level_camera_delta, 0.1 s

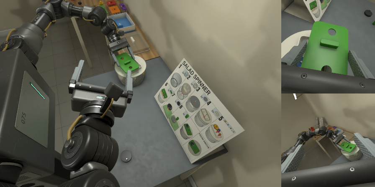R -96 299 290, -2 7 100, 95 31 0, 110. L -98 641 699, 44 63 -65, -83 0 -56, 91. Camera 818, -1 81 59, 100 2 0

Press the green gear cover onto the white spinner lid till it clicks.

R500500500 L512506531501496500490
